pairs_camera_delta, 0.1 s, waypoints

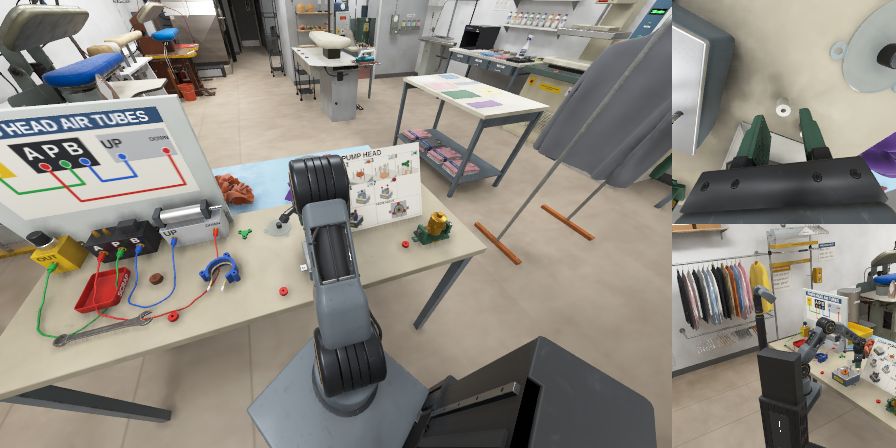R -102 -3 857, 0 70 71, -84 -39 38, 38. Base. Head -48 45. Camera 665, 0 -70 -71

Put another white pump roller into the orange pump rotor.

position x=+0 y=+3 z=+3 rotation rx=+0.2 ry=+0.0 rz=+0.1 | base forward=+0 left=+0 turn_left=+0.0 | head pan=+0.1 tilt=+0.0
